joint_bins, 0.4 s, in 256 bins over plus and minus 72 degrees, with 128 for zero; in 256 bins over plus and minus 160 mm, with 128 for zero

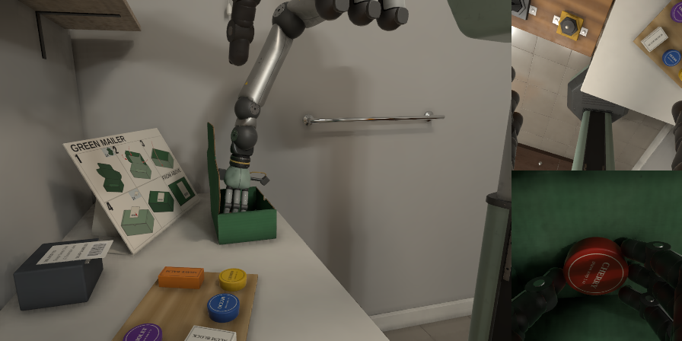R joints 64 76 -125 84 -19 -6 25, 366 -577 26, 20 -5 -98, 26 96 1, 51, tips 0 -35 145, 23 29 146, 0 33 147, -23 26 146. L joints 117 5 -120 82 -69 29 -104, 580 33 407, 2 4 -100, 2 -100 -4, 126, tips 0 76 145, 23 -74 147, 0 -74 147, -23 -74 147. Torso joints 928. Base. Camera 719 242 355, -46 -86 -22, -88 48 -2

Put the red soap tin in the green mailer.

134 136 131 137 119 125 125 126 128 122 128 128 134 128 128 134 128 128 136 128 128 128 128 128 128 128 128 255 128 128 128 128 128 128 128 128 128 128 128 128 128 128 128 128
